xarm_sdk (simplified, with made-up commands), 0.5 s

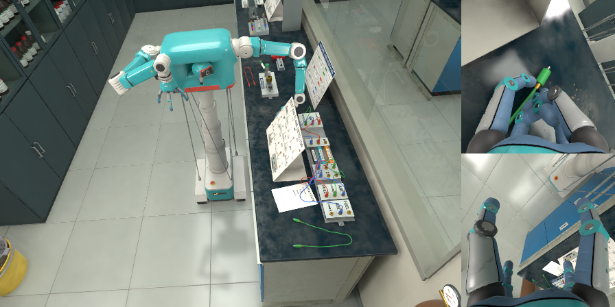R 401 -120 1290, 0 0 -100, 0 100 0, 126, tips 0 -73 123, 72 0 123, 0 72 123, -72 0 123. L 159 463 861, 17 -69 -70, 17 -68 71, 0, tips 0 -17 96, 13 0 123, 0 17 68, -13 0 123. Base. Camera 1650 225 2226, -67 -4 -74, 3 100 -8
right.set_servo_cartesian([400.8, -120.1, 1289.8, -180.0, -0.1, -180.0])
right.set_gripper_position(850)
right.move_thumb(0.0, -72.6, 123.2)
right.move_index(72.4, 0.0, 123.3)
right.move_middle(0.0, 72.4, 123.3)
right.move_ring(-72.4, 0.0, 123.3)
left.set_servo_cartesian([158.5, 463.4, 861.4, 134.5, 0.0, 13.7])
left.set_gripper_position(0)
left.move_thumb(0.0, -17.4, 95.7)
left.move_index(13.2, 0.0, 122.9)
left.move_middle(0.0, 16.6, 67.8)
left.move_ring(-12.8, 0.0, 122.8)
base.move(0.0, 0.0, 0.0)

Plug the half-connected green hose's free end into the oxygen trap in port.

right.move_thumb(0.0, -72.5, 123.2)
left.set_servo_cartesian([160.1, 462.8, 861.3, 134.5, 0.0, 13.7])
left.move_thumb(0.0, -23.3, 85.2)
left.move_index(2.5, 0.0, 121.9)
left.move_middle(0.0, 17.5, 78.8)
left.move_ring(-6.8, 0.0, 122.8)
